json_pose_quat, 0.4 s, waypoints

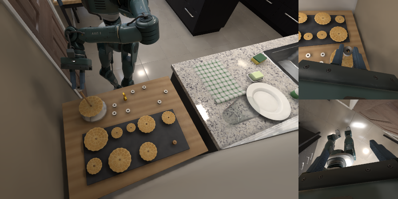R 234 -168 364, 0 0 -100, 0 -100 0, 110. L 547 232 248, 68 35 -65, 45 -89 0, 24. Base. Camera 709 637 758, -45 -17 -88, -47 88 7
{"right": {"position": [0.234, -0.168, 0.364], "rotation": [0.000, 1.000, -0.002, 0.000], "gripper": 0.110}, "left": {"position": [0.547, 0.232, 0.248], "rotation": [0.099, -0.884, -0.211, -0.406], "gripper": 0.024}, "base": [0.000, 0.000, 0.000]}

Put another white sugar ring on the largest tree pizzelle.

{"right": {"position": [0.234, -0.169, 0.364]}, "left": {"position": [0.553, 0.235, 0.144], "rotation": [0.101, -0.882, -0.210, -0.410], "gripper": 0.021}}
